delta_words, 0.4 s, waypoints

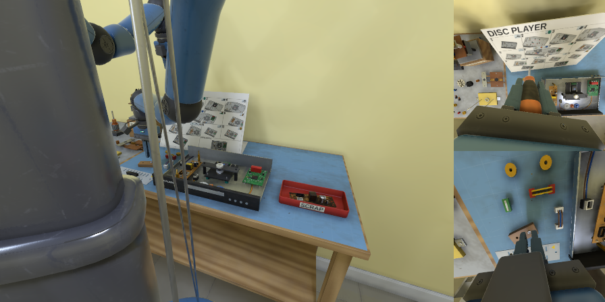R -312 383 772, 0 100 0, 94 0 -35, 11. L -223 77 924, 8 97 23, 84 6 -54, 29. Base. Camera 436, 0 43 90, 100 -1 0

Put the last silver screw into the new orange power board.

R down 28 away 2 tipaway 0 open 4 L right 0 close 29 B500500500
